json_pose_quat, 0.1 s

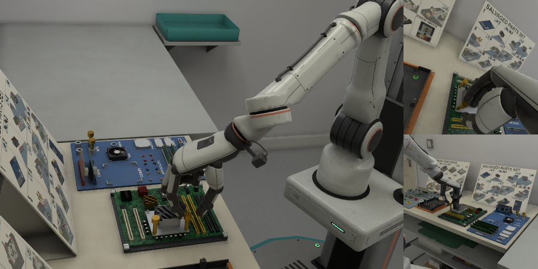R 621 -9 79, 0 0 -100, 77 -64 0, 23, tips 22 44 176, 34 90 178, 9 88 178, -14 57 94, -30 55 84. Base. Camera 1209 690 791, -56 -66 -49, -80 60 11
{"arm": {"position": [0.621, -0.009, 0.079], "rotation": [0.001, 0.906, 0.424, 0.002], "gripper": 0.023, "thumb": [0.022, 0.044, 0.176], "index": [0.034, 0.090, 0.178], "middle": [0.009, 0.088, 0.178], "ring": [-0.014, 0.057, 0.094], "little": [-0.030, 0.055, 0.084]}, "base": [0.000, 0.000, 0.000]}

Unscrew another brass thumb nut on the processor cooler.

{"arm": {"position": [0.617, -0.002, 0.080], "rotation": [0.001, 0.906, 0.424, 0.001], "gripper": 0.022, "index": [0.034, 0.089, 0.178]}}
